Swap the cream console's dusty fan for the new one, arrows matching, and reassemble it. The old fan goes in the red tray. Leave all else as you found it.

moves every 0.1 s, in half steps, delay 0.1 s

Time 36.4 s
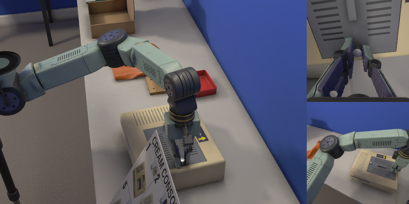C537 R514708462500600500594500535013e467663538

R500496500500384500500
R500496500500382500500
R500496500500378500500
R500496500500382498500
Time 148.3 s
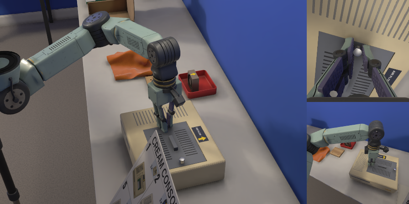C537 R503708499500600500594500533013e452664571

R502502498500626500500e500500500
R500502498500628500500e500498500
R500502498500628500500
R500502498500624500500e502500498
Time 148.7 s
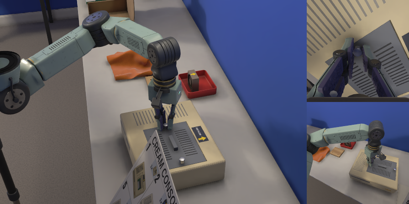C537 R503708499500600500584500446013e452665571

R500502498500626500500e500494498
R500502500500626500500
R500502500500628500500e498496500
R500502500500626500500
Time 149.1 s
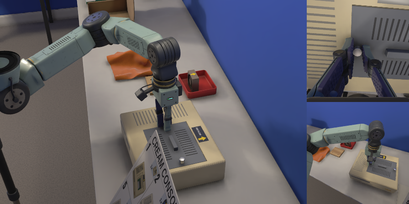C537 R503708499500600500512500401014e452665571

R500502500500620500500e502506500
R500502500500576500500
R500502500500530500500
hold
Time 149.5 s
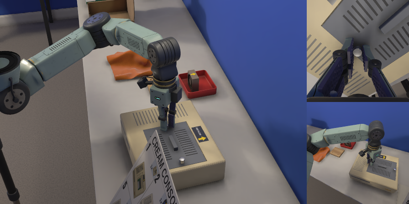C537 R503708499500600500449500414014e452666571

hold
R502502500500502500517
hold
R502502500500500500500
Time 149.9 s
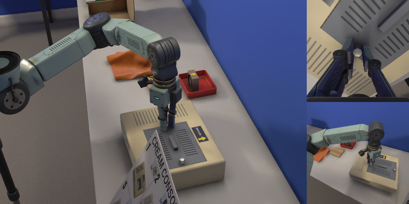C537 R503708499500600500446500416015e452666571

hold
R498498500
hold
hold
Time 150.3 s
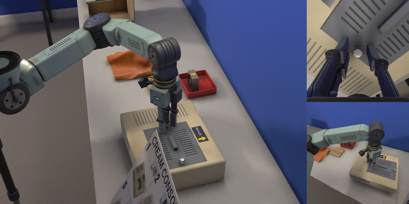C537 R503708499500600500446500416031e452666571

hold
R500480500
R502462498500494500500
R502456490500464500500
R505466481500430500500
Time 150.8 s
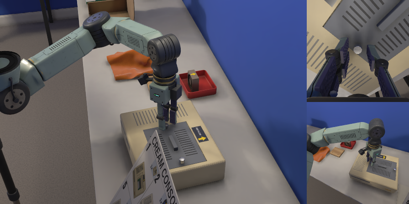C537 R503703499500600500450500414031e452662570

R506482475500404500500
R508492473500390500500
R510500470500384500500
R510500470500384500500
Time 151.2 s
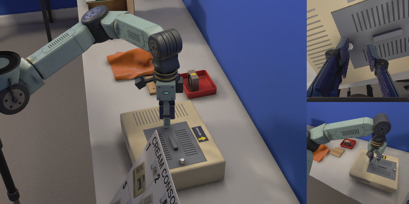C537 R505699494500600500516500401031e453655565

R508500471500384500500
R508498473500384500500e509488476
R508498471500384498500e511492476
R510500472500386500500e513500478
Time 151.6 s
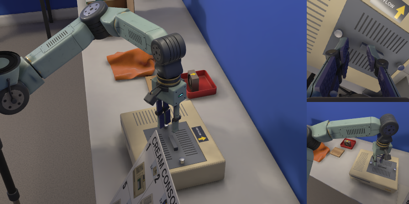C537 R506699488500600500584500446031e455652559

R508498471500386500500e513500476
R508500471500384500500e513500476
R508500471500384498500e515504476
R510500470500382498500e510496474
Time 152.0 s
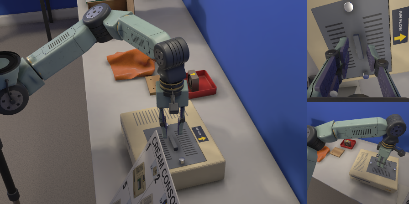C537 R508699481500600500597500525031e457651554

R510500472500384500500e510498474
R508498473500384500500e512500474
R508498473500386500500e511500476
R508500471500384500500e512506474
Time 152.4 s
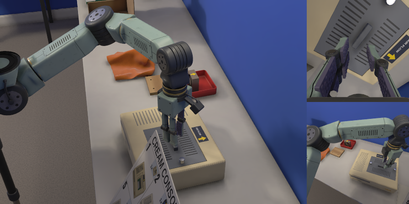C537 R510699476500600500547500588031e460651548

R508500471500384500500e510500472
R508500471500382500500e508494473
R510498470500382498500e510500472
R508498471500386498500e508500473
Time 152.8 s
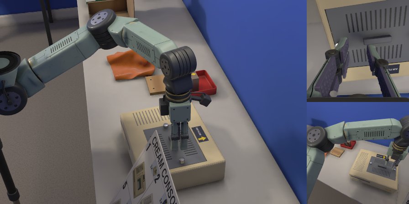C537 R512699469499600500467500594031e462651543

R508500471500384500500e506496471
R508498471500386500500e510504472
R507500477500406500500e509504476
R505502481500426500500e503498481
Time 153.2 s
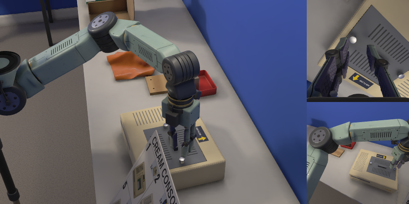C537 R513698463500600500409500542031e463652537

R503500491500458500500
R501498496
hold
hold
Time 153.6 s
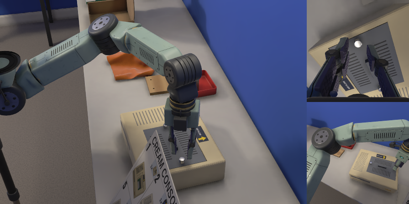C537 R514698462500600500401500517031e463651535

R500518500500498500500
R498536500500494500500
R498544500500494500500
R498536500500494500500
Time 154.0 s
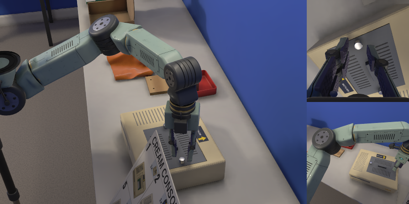C537 R514703462500600500401500515031e464653536

R500520500
R500508500
hold
R500500500500500500477
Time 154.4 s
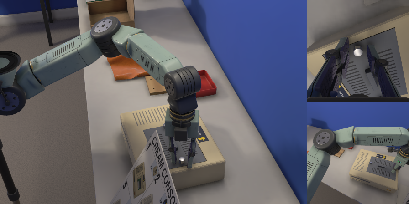C537 R513707462500600500401500513031e464654537

hold
hold
hold
hold
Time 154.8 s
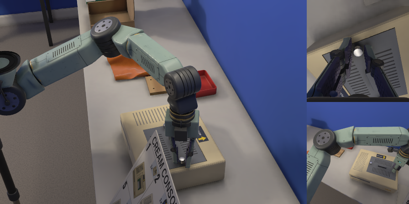C537 R514707462500600500401500513016e464654537

hold
hold
hold
hold
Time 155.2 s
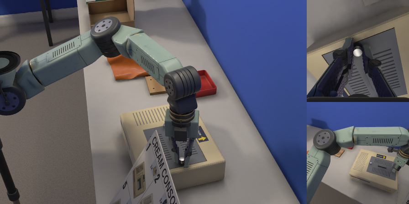C537 R513707462500600500401500513013e464654537

hold
R500502500500548498500
R500502500500596498500
R500504500500620500500
R502504500500620500500
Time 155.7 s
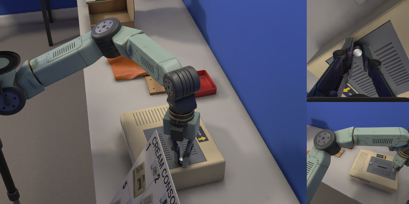C537 R513707462500600500415500552013e465656537

R502504500500620500500
R502504500500622500500
R502504500500620500500
R502504500500620500500
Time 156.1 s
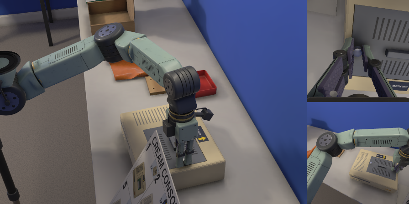C537 R513707462500600500484500599013e466660538

R502504500500618500500
R502504500500620500500
R502504500500620500500
R502504500500620500500
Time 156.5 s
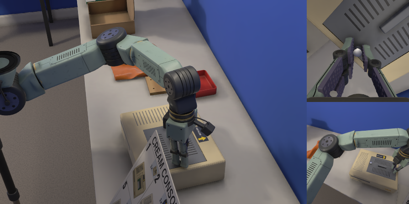C537 R514707462500600500563500577013e467664538

R502504500500620500500
R500504500500614500500
R500504500500574500500
hold
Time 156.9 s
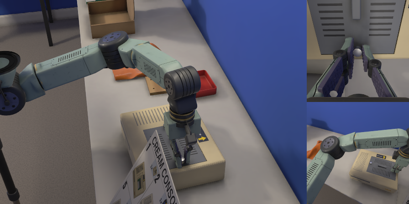C537 R514707462500600500600500508013e468666537

hold
hold
R500504500500498500510
R500504500500488500509
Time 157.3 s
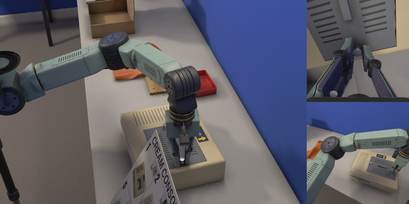C537 R514707462500600500600500503014e468666537

R500502500500450500500
R500500500500410500500
R500498500500390500500
R500498500500382500500
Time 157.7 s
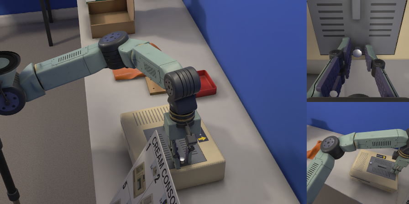C537 R514708462500600500590500544023e468664538

R500498500500382500500
R500500500500382500500
R500500500500384500500
R498500500500382500500
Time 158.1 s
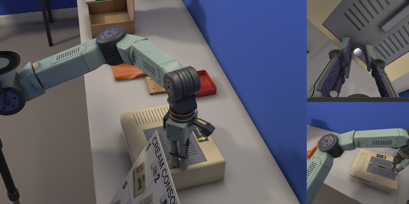C537 R514707462500600500527500596023e466660538

R500498500500384500500
R500498500500380500500
R500498500500382500500
R498498500498384500500
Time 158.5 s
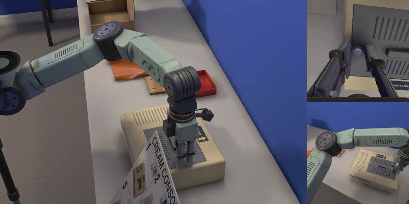C537 R514707462500600500446500584023e465656537

R500498500500382500500e496490501
R500500500500390500485e502504500
R500502500500426500500
R500500500500468500500
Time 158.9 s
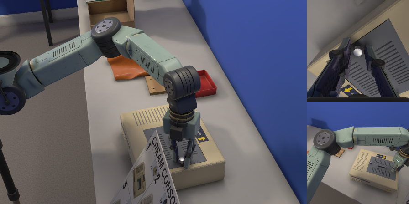C537 R513707462500600500402500521019e465655537

R500498500500490500500
R500498500500504500500
R500500500500546500500
R500502500500590500500
